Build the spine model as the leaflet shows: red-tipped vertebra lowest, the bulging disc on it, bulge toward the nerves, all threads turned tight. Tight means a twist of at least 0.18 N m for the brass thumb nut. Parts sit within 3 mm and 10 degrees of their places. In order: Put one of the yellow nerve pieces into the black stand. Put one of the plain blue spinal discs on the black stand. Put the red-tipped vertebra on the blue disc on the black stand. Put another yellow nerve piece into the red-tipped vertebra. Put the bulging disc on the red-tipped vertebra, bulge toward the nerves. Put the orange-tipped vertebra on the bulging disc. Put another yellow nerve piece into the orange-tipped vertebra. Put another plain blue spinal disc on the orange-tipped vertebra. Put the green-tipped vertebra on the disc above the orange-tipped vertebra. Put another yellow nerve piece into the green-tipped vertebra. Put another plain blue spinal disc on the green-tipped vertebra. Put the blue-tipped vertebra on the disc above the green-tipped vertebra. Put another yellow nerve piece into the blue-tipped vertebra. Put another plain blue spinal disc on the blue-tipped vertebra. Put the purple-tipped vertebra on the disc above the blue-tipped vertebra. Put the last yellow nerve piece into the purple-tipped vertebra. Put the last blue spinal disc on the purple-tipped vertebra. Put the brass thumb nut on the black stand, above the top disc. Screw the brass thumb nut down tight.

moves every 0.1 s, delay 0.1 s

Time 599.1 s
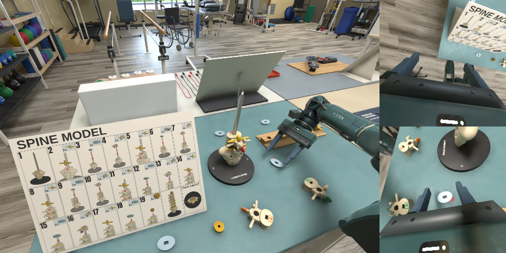C538 R578626359442573463446500584062e603570306 L404545283500600500595500532110e375512218 E482538

hold
R500500500
hold
hold
hold
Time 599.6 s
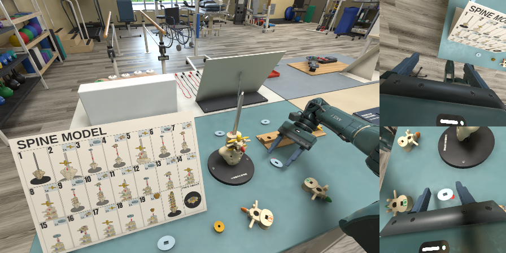C538 R579628359443573462445500584062e602570307 L403545283500600500595500532110e375512218 E482538

R501503501
R501508502
R502513502
R502515501500499500491
R502513501
R500509501
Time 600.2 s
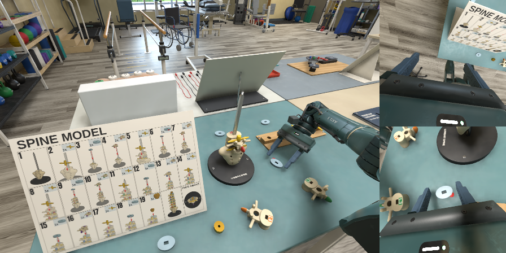C538 R580632360443573462445500583059e599572309 L404545283500600500595500532110e375512218 E482538

hold
R500501500
hold
R500500500500500500479
R500500500
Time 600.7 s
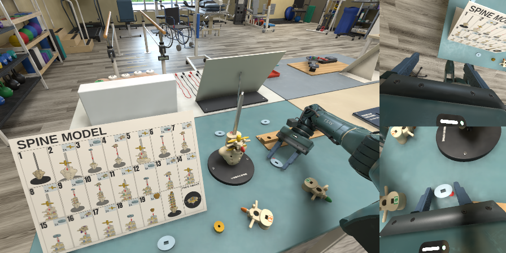C538 R580635360444573462444500583053e597573310 L404545283500600500595500532110e375512218 E482538

hold
hold
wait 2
R500497500
R500493500
R500487500500501500500
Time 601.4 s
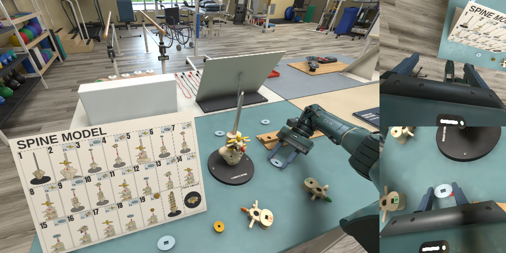C538 R580634360444573462444500583044e597573310 L404545283500600500595500532110e375512218 E482538

R498481500500502500500
R496474500500506500500
R492471500500510501500
R489469500501514501500
R486469500500517500500
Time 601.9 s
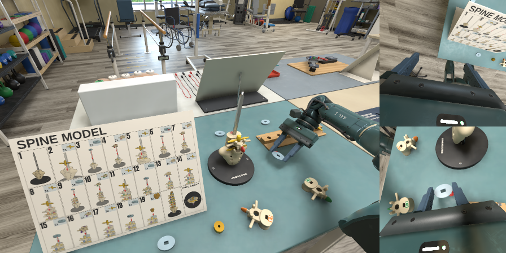C538 R578624360441573467451500587044e605569305 L404545283500600500595500532110e375512218 E482538

R486467500500519500500
R487467500500520501500
R490466500500520501500
R491466501500520501500
R492465501500520501500
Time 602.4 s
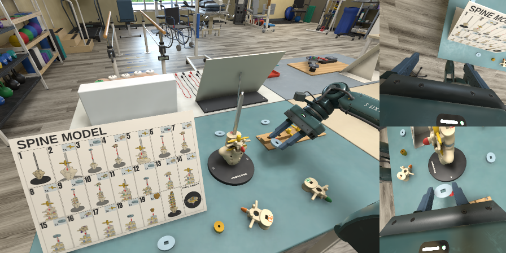C538 R572609360434573486479500598044e618559292 L403545283500600500595500532110e375512218 E482538

R492466501500520500500
R493466501500520500500
R492465501500520501500
R492465501500520501500
R493465501500520500500
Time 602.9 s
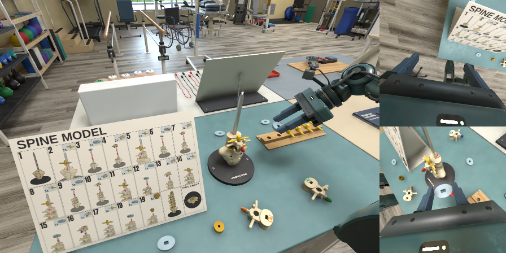C538 R568591360433573510515500599044e625548281 L404545283500600500595500532110e375512218 E482538

R493465501500521500500
R493465500500521500500
R493466500500520500500e503494490
R493466501500520500500
R493466501500520501500
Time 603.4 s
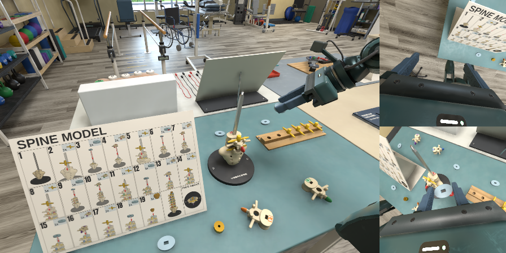C538 R563571360442573536553500585044e627540274 L404545283500600500595500532110e375512218 E482538

R491468500500520501500
R487474499500520500500
R483481498500521500500
R478490496500521500500
R473497494500520501500
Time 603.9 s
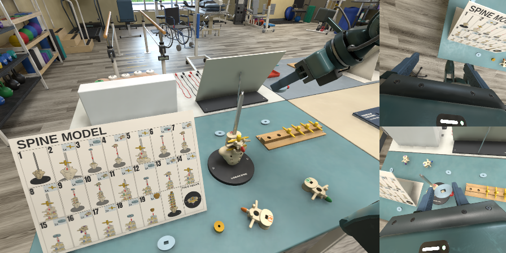C538 R557556360459573554579499561044e626543278 L404544283500600500595500532110e375512218 E482538

R470502493500520501500
R469504493499520500500
R471505493499518500500
R476504494500515500500
R484503496500511500500
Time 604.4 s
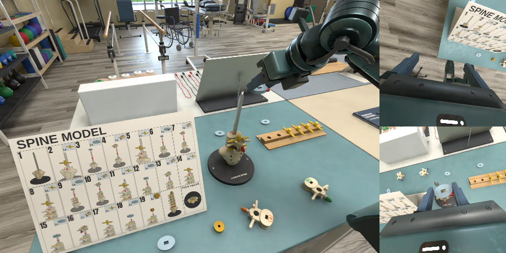C538 R543557356480573565595500530044e614555299 L404544283500600500595500532110e375512218 E482538

R490501497500507500500
hold
hold
R500501500
hold
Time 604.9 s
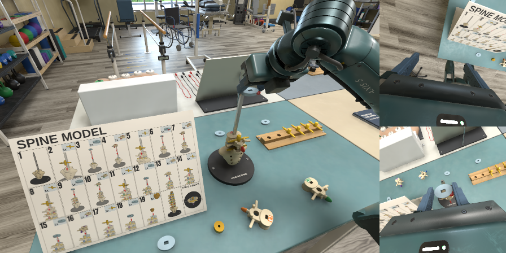C538 R538557355487573567598500519044e607557306 L404544283500600500595500532110e375512218 E482538

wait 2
R499500503
R498501508
R497502514
R496503518500501500500
R496504517
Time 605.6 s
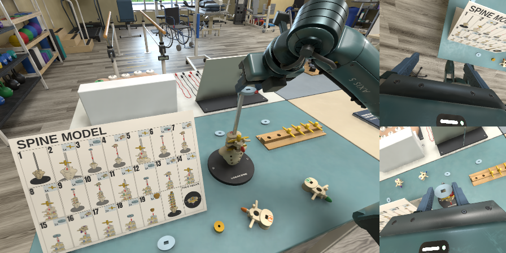C538 R537558358487573567598500519044e606558308 L404544283500600500595500532110e375512218 E482538

R497505513
R499507506
R500507502
R500505500
R500503500
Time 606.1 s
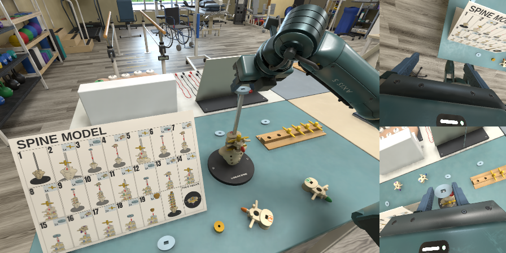C538 R536561364488573567598500519044e604560309 L403544283500600500595500532110e375512218 E482538

hold
hold
hold
R500503500
R500508500
R500520500
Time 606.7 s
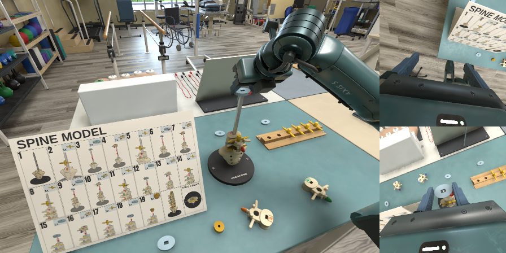C538 R536562364488573567598500519044e605560308 L404544283500600500595500532110e375512218 E482538

R500531501e510505489
R499544501
R499550501
R500553502
R499551501
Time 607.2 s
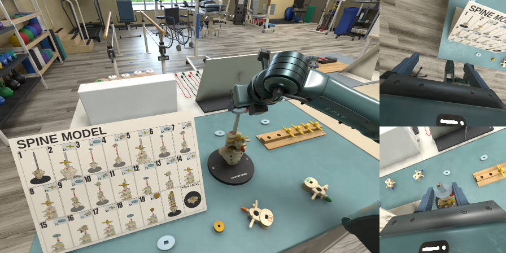C538 R536579364488573567598499518044e609564303 L403544283500600500595500532110e375512218 E482538

R500543501
R500533501
R499519501
R499509501
hold
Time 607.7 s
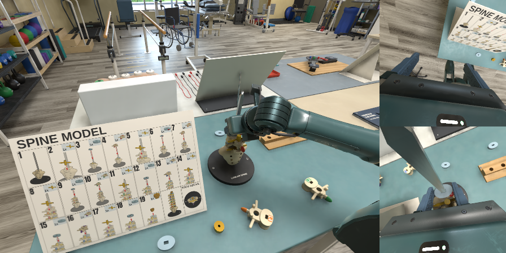C538 R536599364488573567598500519044e611568298 L403544283500600500595500532110e375512218 E482538

R500502501500500500500
hold
hold
R499502501500500500510
R499502501500500500507
hold
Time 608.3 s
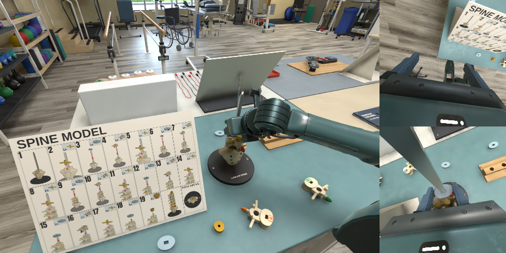C538 R536599364487573567598500519050e612569298 L404544283500600500595500532110e375512218 E482538

hold
hold
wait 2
R501498499
R501497496
R502493491
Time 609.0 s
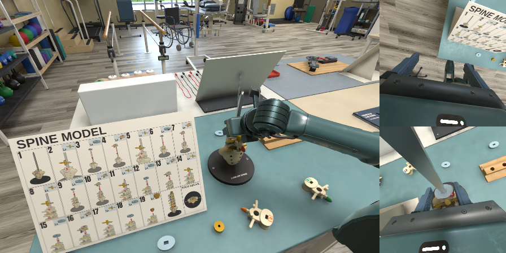C538 R536599364487573567598500519051e611569298 L404544283500600500595500532110e375512218 E482538

R503489486
R504486483
R503487483
R503490486
R501493490
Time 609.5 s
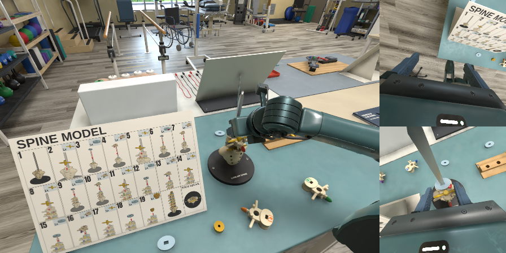C538 R537594357487573567598500519051e614565296 L404544283500600500595500532110e375512218 E482538

R501497495
hold
R500500500
hold
hold
Re501491501
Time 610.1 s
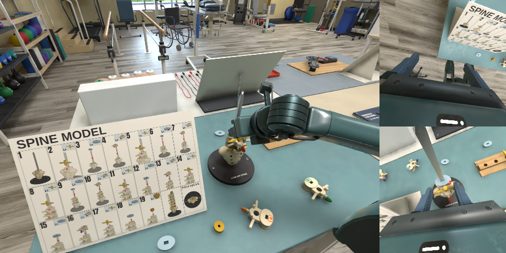C538 R538592354487573567598500519051e615564295 L404544283500600500595500532110e375512218 E482538

Re502483502
Re502481502
Re502486501
Re501486501
Re500488501
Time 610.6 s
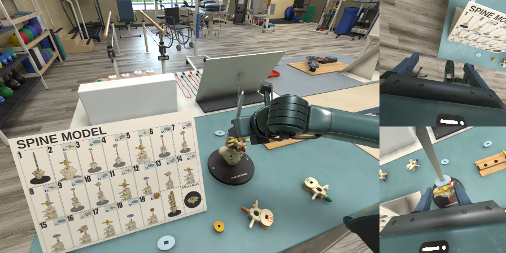C538 R538592354488573567598500518051e616557296 L403544283500600500595500532110e375512218 E482538

R500499500e501486501
Re500489501
Re500489501
Re501487501
hold
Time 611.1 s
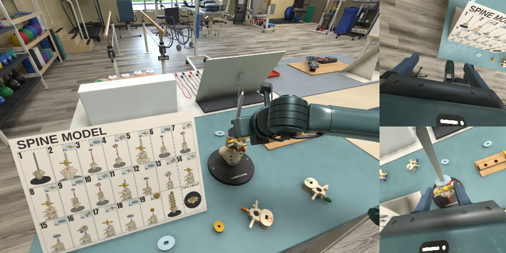C538 R538592354487573567598500518051e617551296 L404545283500600500595500532110e375512218 E482538

Re499489502
Re499488502 Le500500499
Re498484501
R500499501e499485501 Le501498500
Re498488501
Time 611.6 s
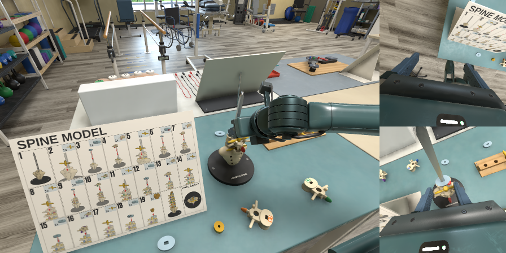C538 R538592354487573567598500518051e617546297 L404545283500600500595500532110e375512218 E482538

Re498488501
hold
hold
hold
hold
R500497500500498500500
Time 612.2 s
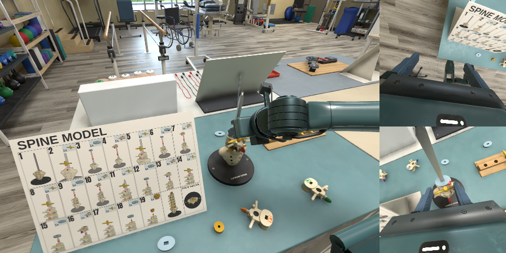C538 R538593354487573567598500518051e616541297 L404545283500600500595500532110e375512217 E482538

R500492499500495500500
R500485499500490500500
R500480498500486499500
R500475499500483499500
R499473498500481500500
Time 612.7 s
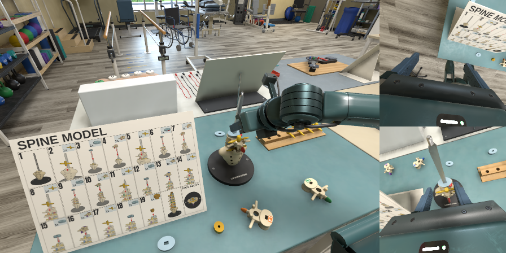C538 R538586353477573564594500534051e619542292 L404545283500600500595500532110e375512217 E482538

R499471498500480501500
R499471498500480500500
R499471498500480500500
R499471498500479500500
R500471497500479500500
